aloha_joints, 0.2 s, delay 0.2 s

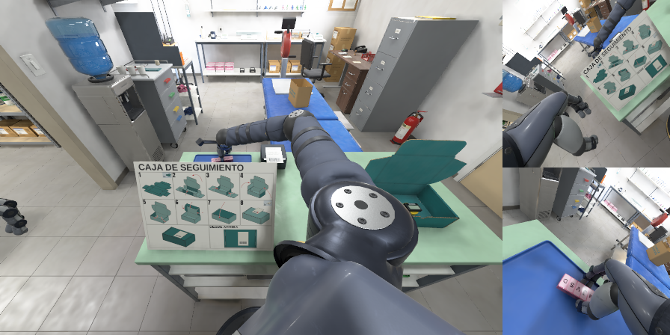R joints 80 54 -107 68 54 -45 78, 650 -479 20, 4 5 -100, 78 -63 0, 27, tips 15 24 125, 23 66 126, 7 66 126, -10 41 66, -21 39 60. L joints 103 51 -81 111 103 -67 3, 482 114 331, 0 0 -100, -50 86 0, 42, tips 15 -18 124, 24 -75 125, 7 -75 125, -10 -41 66, -21 -39 60. Torso joints 749. Base. Head -50 44. Camera 103 -63 604, 46 -55 -70, -77 -64 0
[1.801, 0.885, -1.418, 1.934, 1.797, -1.178, 0.050, 0.43, 0.015, -0.018, 0.124, 0.024, -0.075, 0.125, 0.007, -0.075, 0.125, -0.010, -0.041, 0.066, -0.021, -0.039, 0.060, 1.389, 0.947, -1.862, 1.187, 0.948, -0.779, 1.359, 0.28, 0.015, 0.024, 0.125, 0.023, 0.066, 0.126, 0.007, 0.066, 0.126, -0.010, 0.041, 0.066, -0.021, 0.039, 0.060, 0.749, 0.000, 0.000, 0.000, -0.871, 0.769]

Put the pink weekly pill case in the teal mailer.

[1.802, 0.885, -1.417, 1.934, 1.798, -1.179, 0.050, 0.44, 0.015, -0.018, 0.125, 0.024, -0.075, 0.125, 0.007, -0.075, 0.126, -0.010, -0.041, 0.066, -0.022, -0.039, 0.059, 1.411, 0.955, -1.876, 1.201, 0.959, -0.787, 1.356, 0.10, 0.017, 0.045, 0.118, 0.023, 0.057, 0.123, 0.006, 0.057, 0.122, -0.010, 0.041, 0.063, -0.021, 0.039, 0.057, 0.748, 0.000, 0.000, 0.000, -0.870, 0.769]
